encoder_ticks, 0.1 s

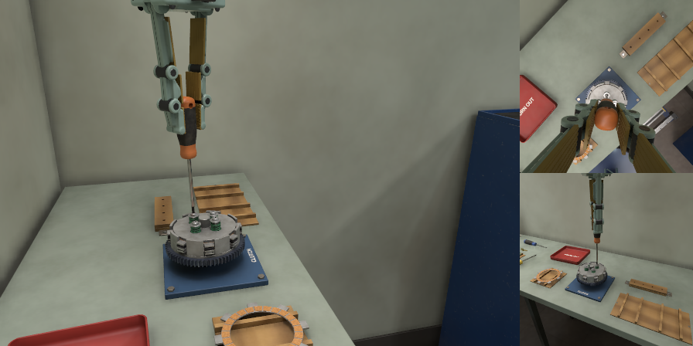R joints 1 34 96 0 50 11, 825 -16 269, 1 0 -100, -21 -98 0, 31. Torso joints 153. Base. Camera 429 524 395, 42 -85 -32, -90 -44 0
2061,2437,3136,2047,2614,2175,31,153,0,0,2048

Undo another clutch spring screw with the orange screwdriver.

2061,2438,3135,2050,2617,1939,21,153,0,0,2048
